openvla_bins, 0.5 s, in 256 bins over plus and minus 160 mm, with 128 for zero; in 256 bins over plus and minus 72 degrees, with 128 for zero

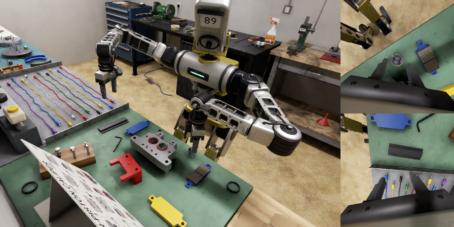R -293 -99 1039, -6 83 56, -42 49 -76, 64. L 96 130 893, -6 83 56, 3 56 -83, 52. Base. Camera 664, 6 -83 -56

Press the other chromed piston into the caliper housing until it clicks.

128 128 128 128 128 128 148 128 137 134 128 128 128 120 128 128 128
